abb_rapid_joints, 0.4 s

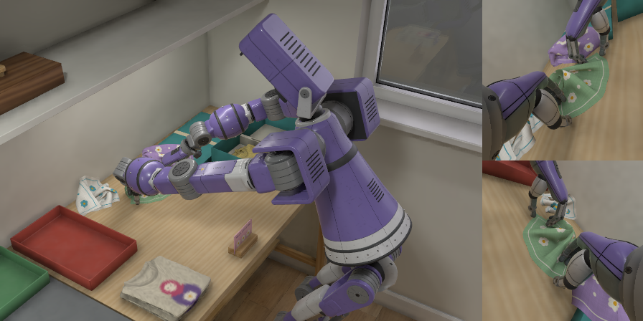R joints 97 21 -96 64 61 -35 27, 646 -36 15, 2 2 -100, 87 50 3, 33, tips 15 23 124, 21 71 125, 4 71 125, -12 72 121. L joints 93 13 -72 26 102 -47 -55, 688 115 15, 2 -3 -100, -64 77 -3, 33, tips 15 -22 124, 21 -71 126, 4 -71 125, -13 -71 121. Torso joints 424. Base. Camera -515 1331 1281, 44 -70 -55, -85 -53 0
T_ROB_R: MoveAbsJ [97.3,21.2,-95.7,64.4,61.3,-34.7,27.4], vmax, fine, tool0;
T_ROB_R: g_MoveTo 33.5;
T_ROB_R: Set_thumb [15.0,22.7,124.2];
T_ROB_R: Set_index [20.8,71.0,125.3];
T_ROB_R: Set_middle [3.9,71.3,125.3];
T_ROB_R: Set_ring [-11.9,71.5,121.4];
T_ROB_L: MoveAbsJ [93.1,13.4,-72.0,25.5,101.6,-47.4,-55.3], vmax, fine, tool0;
T_ROB_L: g_MoveTo 33.3;
T_ROB_L: Set_thumb [14.9,-22.5,124.1];
T_ROB_L: Set_index [20.9,-70.7,125.6];
T_ROB_L: Set_middle [4.2,-70.9,125.5];
T_ROB_L: Set_ring [-12.7,-71.1,121.2];
Set_torso [424.4];
Set_base [0.0,0.0,0.0];

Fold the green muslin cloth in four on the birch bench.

T_ROB_R: MoveAbsJ [97.2,20.0,-95.5,62.1,62.5,-34.3,25.8], vmax, fine, tool0;
T_ROB_R: g_MoveTo 20.8;
T_ROB_R: Set_thumb [14.6,28.2,124.4];
T_ROB_R: Set_index [20.7,62.3,125.4];
T_ROB_R: Set_middle [3.9,62.6,125.4];
T_ROB_R: Set_ring [-12.7,62.8,121.5];
T_ROB_L: MoveAbsJ [94.0,9.1,-70.2,17.2,103.1,-48.4,-60.6], vmax, fine, tool0;
T_ROB_L: g_MoveTo 18.7;
T_ROB_L: Set_thumb [14.7,-29.0,124.4];
T_ROB_L: Set_index [20.9,-60.3,125.7];
T_ROB_L: Set_middle [4.2,-61.5,125.5];
T_ROB_L: Set_ring [-12.7,-64.2,121.2];
Set_base [0.0,0.1,0.0];
